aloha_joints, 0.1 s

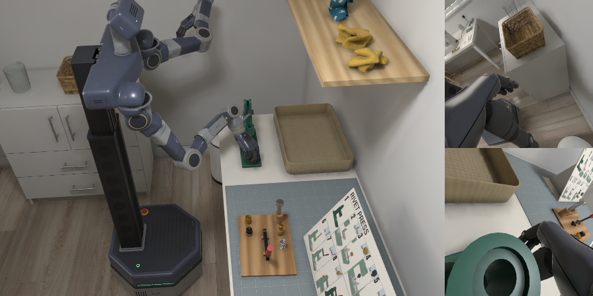R joints -10 36 -41 70 -15 -102 93, 517 -47 39, 0 -1 -100, 64 -77 1, 3, tips 6 39 121, 25 62 126, 5 52 122, -10 43 56, -22 41 51. L joints 40 87 65 44 -104 -108 102, 254 695 287, 5 13 -99, 98 17 7, 96, tips 15 12 123, 21 -106 124, 4 -106 125, -13 -107 122, -28 -104 102. Torso joints 622. Base. Camera 360 -1492 1359, 2 76 -65, 100 -5 -3
[0.690, 1.523, 1.139, 0.760, -1.818, -1.882, 1.788, 1.00, 0.015, 0.012, 0.123, 0.021, -0.106, 0.124, 0.004, -0.106, 0.125, -0.013, -0.107, 0.122, -0.028, -0.104, 0.102, -0.174, 0.622, -0.723, 1.221, -0.261, -1.776, 1.615, 0.04, 0.006, 0.039, 0.121, 0.025, 0.062, 0.126, 0.005, 0.052, 0.122, -0.010, 0.043, 0.056, -0.022, 0.041, 0.051, 0.622, 0.000, 0.000, 0.000]

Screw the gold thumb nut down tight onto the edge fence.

[0.690, 1.523, 1.139, 0.758, -1.818, -1.883, 1.790, 1.00, 0.015, 0.012, 0.123, 0.021, -0.106, 0.124, 0.004, -0.106, 0.125, -0.013, -0.107, 0.122, -0.028, -0.104, 0.102, -0.177, 0.627, -0.722, 1.214, -0.256, -1.771, 1.611, 0.00, 0.018, 0.060, 0.113, 0.021, 0.044, 0.120, 0.006, 0.047, 0.120, -0.011, 0.043, 0.056, -0.021, 0.041, 0.051, 0.622, 0.000, 0.000, 0.000]
